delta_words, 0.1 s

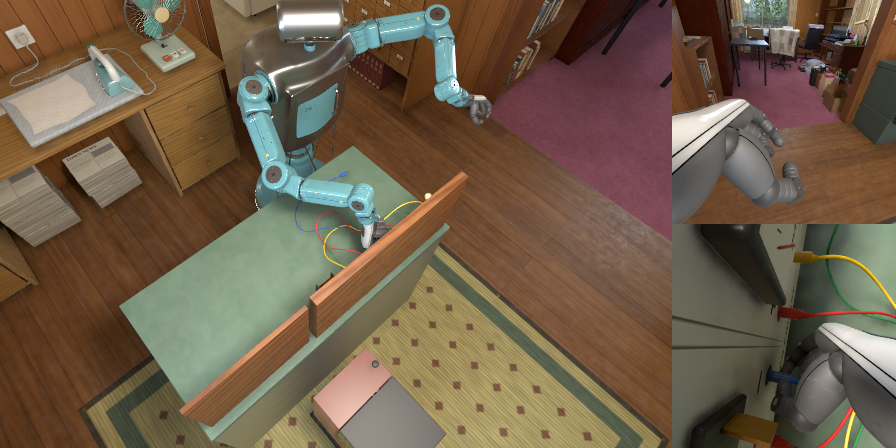R 228 1191 630, 83 55 -8, -54 76 -36, 0, tips 14 36 105, 19 57 109, 6 45 62. L 621 1133 1153, 52 71 -48, -68 1 -73, 14, tips 17 -26 107, 17 -68 108, 6 -43 75. Base. Camera 1294, 4 86 51, 100 -4 0

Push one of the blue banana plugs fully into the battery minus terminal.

R right 2 up 1 near 1 tipaway 0t505518490i504480486m500500501 L right 1 down 1 near 1 tipaway 0 open 1t500500500i500500500m500500499 B500500500
